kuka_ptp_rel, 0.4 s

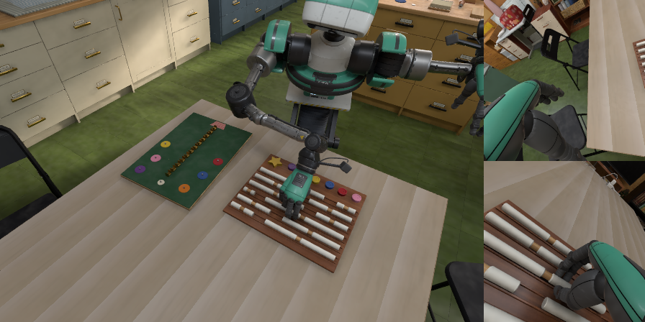R joints 86 16 -76 81 28 -86 79, 664 -17 26, 8 -1 -100, 95 -30 8, 11, tips 15 34 125, 24 59 125, 6 59 125, -10 40 62, -21 39 56. L joints 117 86 -58 119 86 -99 40, 454 367 318, 0 0 -100, -98 -18 0, 96, tips 15 12 123, 21 -106 124, 4 -106 125, -13 -107 122, -28 -104 102. Torso joints 128. Base. Camera 1214 -52 760, -69 -17 -70, -26 97 2

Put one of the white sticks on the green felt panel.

R: PTP_REL {A1 1.33, A2 2.54, A3 2.48, A4 4.08, A5 2.40, A6 -2.97, A7 -2.02}
R: GRIP(0.0)
R: SET_ring({ring_x 0.2, ring_y 0.8, ring_z -3.0})
R: SET_little({little_x -0.6, little_y 0.1, little_z -2.5})
L: PTP_REL {A1 0.01, A2 -0.05, A3 0.00, A4 0.03, A5 -0.02, A6 -0.04, A7 0.06}
